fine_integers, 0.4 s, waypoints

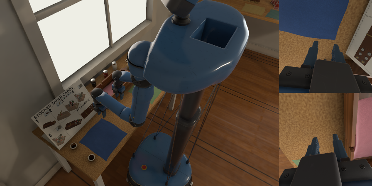R 429 -11 871, 0 -1 -100, 100 -1 0, 36. L 431 196 872, 0 -1 -100, 100 -1 0, 36. Base. Camera -260 778 2050, 36 -57 -74, -84 -55 1
42875,-1069,87112,22279,22126,-124,3592,43121,19590,87193,22256,22071,-80,3588,0,0,0

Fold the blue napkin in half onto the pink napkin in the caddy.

40184,6725,85112,22228,22095,32,3588,40430,27384,85193,22215,22186,-42,3585,-5,16,12
